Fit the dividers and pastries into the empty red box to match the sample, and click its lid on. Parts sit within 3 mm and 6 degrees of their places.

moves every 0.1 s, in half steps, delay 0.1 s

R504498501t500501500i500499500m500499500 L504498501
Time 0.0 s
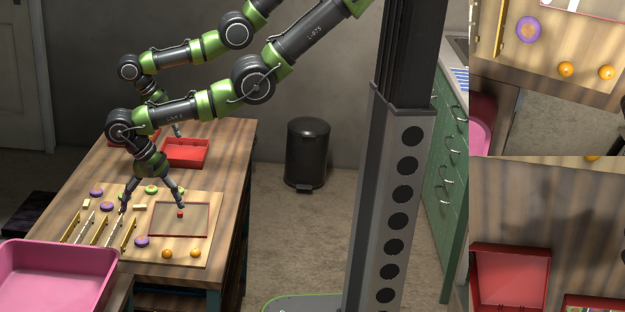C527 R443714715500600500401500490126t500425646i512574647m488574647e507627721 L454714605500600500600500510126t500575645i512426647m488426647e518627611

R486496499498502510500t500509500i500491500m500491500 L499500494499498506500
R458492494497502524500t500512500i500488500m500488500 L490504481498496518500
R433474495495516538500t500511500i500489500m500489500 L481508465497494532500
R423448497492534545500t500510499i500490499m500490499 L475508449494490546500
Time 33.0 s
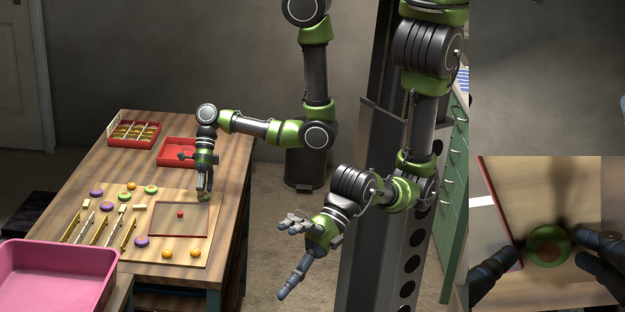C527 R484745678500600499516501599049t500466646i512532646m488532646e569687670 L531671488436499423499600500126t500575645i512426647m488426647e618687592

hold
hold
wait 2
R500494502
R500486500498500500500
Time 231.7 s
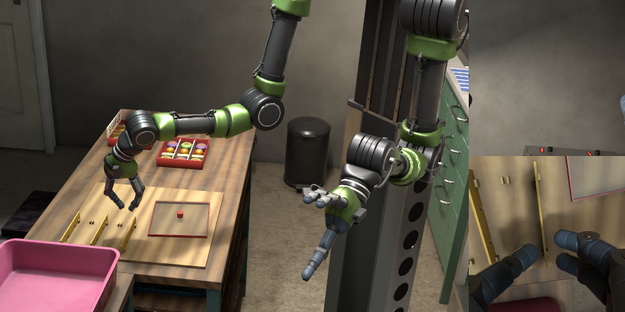C527 R434723620509600499599491489014t500484645i512515646m488515646e525664655 L540649475444500417500600500126t500575645i512426647m488426647e616665587

R500534502e498534500 L502534500e500536500
R502550500e498550500 L502552502e500550500
R502558500e498554500 L502560502e502554502
R502560500e498554500 L502560502e502554502
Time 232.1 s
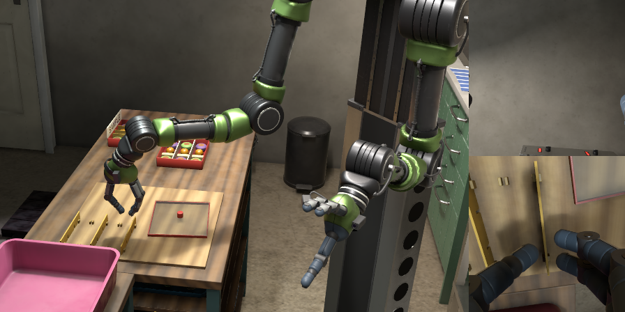C527 R434729621509600499599491489014t500484645i512515646m488515646e525669655 L540654475444500417500600500126t500575645i512426647m488426647e616670587

R502550500e498554500 L502550500e498554498
R502534500e498546500 L504534501e497548495
hold
hold
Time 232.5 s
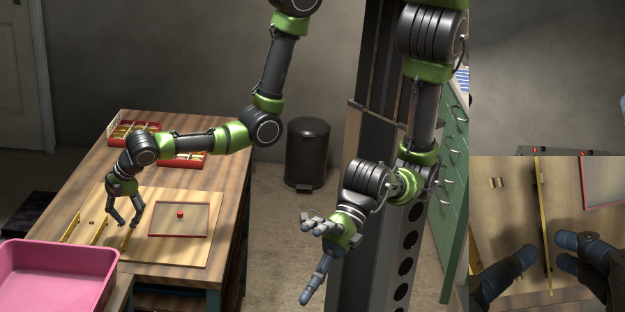C527 R434738620509600499599491489014t500484645i512515646m488515646e525678655 L540664475444500417500600500126t500575645i512426647m488426647e617679587

hold
R502500502
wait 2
R502502500
R502506500
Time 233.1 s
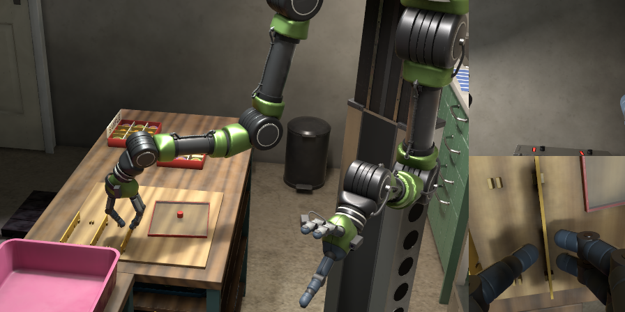C527 R434738620509600499599491489014t500484645i512515646m488515646e525679655 L540664475444500417500600500126t500575645i512426647m488426647e616680587

R502510500
R502512500
R502512500
R502512500
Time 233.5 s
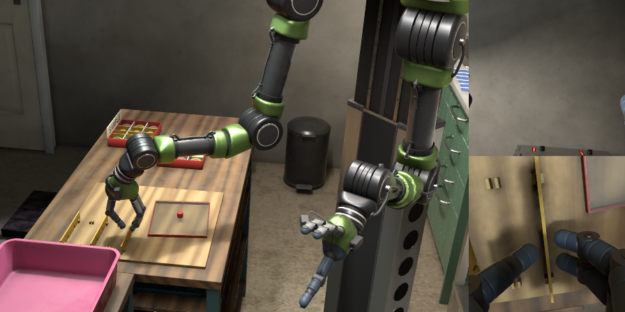C527 R434740620509600499599491489014t500484645i512515646m488515646e525679655 L540664475444500417500600500126t500575645i512426647m488426647e616680587

R502514500
R502514500
R502514500
R502512500
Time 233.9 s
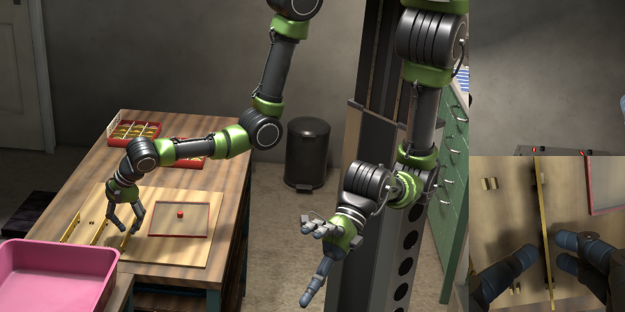C527 R435742620509600499599490489014t500484645i512515646m488515646e525679655 L540664475444500417500600500126t500575645i512426647m488426647e616680587

R502510500
hold
hold
hold
